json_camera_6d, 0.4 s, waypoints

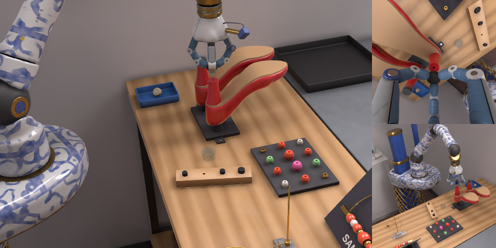R 66 -138 1439, 6 83 56, -87 32 -38, 20, tips 0 -18 131, 15 9 131, -16 9 131. Camera 857, -7 -84 -54
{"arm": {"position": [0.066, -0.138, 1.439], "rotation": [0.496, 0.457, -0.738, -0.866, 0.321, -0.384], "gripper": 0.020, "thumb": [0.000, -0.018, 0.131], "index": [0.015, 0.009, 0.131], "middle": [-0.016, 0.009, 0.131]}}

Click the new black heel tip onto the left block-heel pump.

{"arm": {"position": [0.067, -0.134, 1.441], "rotation": [0.498, 0.468, -0.730, -0.865, 0.332, -0.377], "gripper": 0.005, "thumb": [0.000, -0.004, 0.120], "index": [-0.006, -0.003, 0.112], "middle": [0.005, -0.005, 0.111]}}
